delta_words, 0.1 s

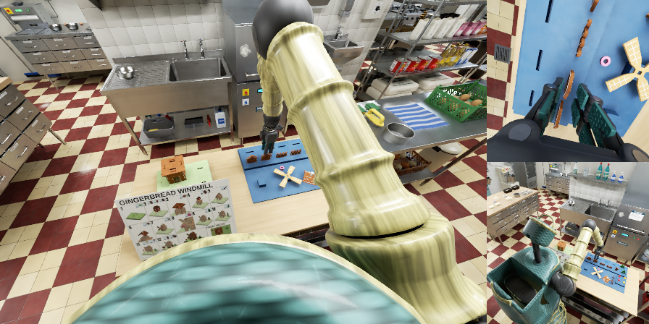R 137 715 696, 0 100 0, 24 0 -97, 26. Base. Head -5 50. Camera 1674, 0 77 64, 100 0 0

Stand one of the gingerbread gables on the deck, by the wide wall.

R down 20 near 1 tipaway 0 B500500500
